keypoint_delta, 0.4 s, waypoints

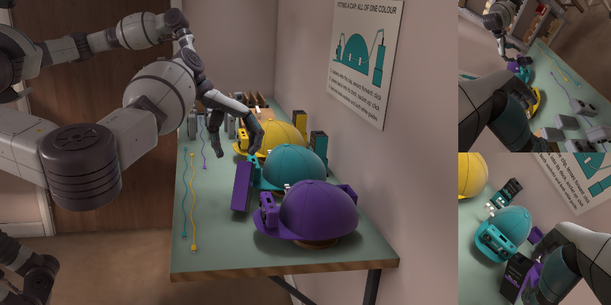R 17 399 968, 9 95 -29, 99 -6 12, 64, tips 21 16 153, 30 100 154, 6 100 154. L -124 328 1544, 43 90 4, -10 0 100, 73, tips 21 -11 153, 30 -104 155, 6 -105 155. Base. Camera 573, 0 39 92, 100 0 0

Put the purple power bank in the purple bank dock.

R547495501464503562468512494t500500500i500500500m500500500 L500500500500500495499500504t500500500i500500500m500500500 B500500500
